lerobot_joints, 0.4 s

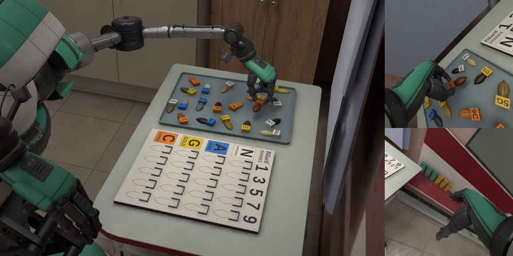R joints 142 82 -74 113 -84 104 -148, 420 -350 328, 0 0 -100, 100 0 0, 96, tips 15 -12 123, 21 106 124, 4 106 125, -13 107 122, -28 104 102. L joints 85 69 -59 73 88 -60 -12, 643 471 58, 3 -1 -100, -98 20 -4, 8, tips 15 -31 124, 15 -64 125, 7 -44 67, -10 -40 59, -21 -40 54. Torso joints 137. Base. Camera 752 -830 950, -19 76 -62, 97 26 2
{"right_j1.pos": 142.0, "right_j2.pos": 82.5, "right_j3.pos": -74.2, "right_j4.pos": 113.4, "right_j5.pos": -83.9, "right_j6.pos": 103.9, "right_j7.pos": -148.3, "right_grip.pos": 100, "right_thumb_x.pos": 15.0, "right_thumb_y.pos": -12.0, "right_thumb_z.pos": 123.1, "right_index_x.pos": 21.1, "right_index_y.pos": 105.6, "right_index_z.pos": 124.2, "right_middle_x.pos": 4.0, "right_middle_y.pos": 106.3, "right_middle_z.pos": 125.3, "right_ring_x.pos": -12.5, "right_ring_y.pos": 106.7, "right_ring_z.pos": 121.6, "right_little_x.pos": -28.1, "right_little_y.pos": 104.4, "right_little_z.pos": 102.2, "left_j1.pos": 84.7, "left_j2.pos": 69.3, "left_j3.pos": -59.5, "left_j4.pos": 73.0, "left_j5.pos": 87.8, "left_j6.pos": -59.7, "left_j7.pos": -12.3, "left_grip.pos": 8, "left_thumb_x.pos": 15.0, "left_thumb_y.pos": -31.0, "left_thumb_z.pos": 123.9, "left_index_x.pos": 15.1, "left_index_y.pos": -64.1, "left_index_z.pos": 125.0, "left_middle_x.pos": 6.7, "left_middle_y.pos": -43.7, "left_middle_z.pos": 66.9, "left_ring_x.pos": -9.7, "left_ring_y.pos": -40.4, "left_ring_z.pos": 59.3, "left_little_x.pos": -21.4, "left_little_y.pos": -40.1, "left_little_z.pos": 53.8, "t1.pos": 136.8, "forward.pos": 0.0, "left.pos": 0.0, "turn_left.pos": 0.0}

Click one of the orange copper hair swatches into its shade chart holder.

{"right_j1.pos": 141.9, "right_j2.pos": 82.6, "right_j3.pos": -74.3, "right_j4.pos": 113.5, "right_j5.pos": -84.0, "right_j6.pos": 103.7, "right_j7.pos": -148.3, "right_grip.pos": 100, "right_thumb_x.pos": 14.9, "right_thumb_y.pos": -12.0, "right_thumb_z.pos": 123.1, "right_index_x.pos": 21.1, "right_index_y.pos": 105.6, "right_index_z.pos": 124.2, "right_middle_x.pos": 3.9, "right_middle_y.pos": 106.3, "right_middle_z.pos": 125.3, "right_ring_x.pos": -12.6, "right_ring_y.pos": 106.7, "right_ring_z.pos": 121.6, "right_little_x.pos": -28.2, "right_little_y.pos": 104.3, "right_little_z.pos": 102.2, "left_j1.pos": 82.3, "left_j2.pos": 76.3, "left_j3.pos": -59.6, "left_j4.pos": 91.9, "left_j5.pos": 99.3, "left_j6.pos": -64.2, "left_j7.pos": -23.8, "left_grip.pos": 0, "left_thumb_x.pos": 17.0, "left_thumb_y.pos": -52.9, "left_thumb_z.pos": 116.0, "left_index_x.pos": 18.5, "left_index_y.pos": -44.2, "left_index_z.pos": 117.9, "left_middle_x.pos": 6.7, "left_middle_y.pos": -43.7, "left_middle_z.pos": 64.4, "left_ring_x.pos": -9.7, "left_ring_y.pos": -41.7, "left_ring_z.pos": 56.5, "left_little_x.pos": -21.3, "left_little_y.pos": -41.1, "left_little_z.pos": 52.1, "t1.pos": 137.6, "forward.pos": 0.0, "left.pos": 0.0, "turn_left.pos": 0.0}
